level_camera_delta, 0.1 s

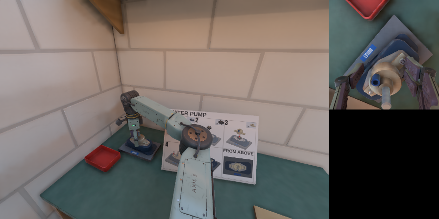R -164 465 564, 0 100 0, -31 0 95, 77. Base. Camera 544, 0 44 90, 100 0 0

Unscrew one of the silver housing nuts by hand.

R491500498500500500499 B500500500
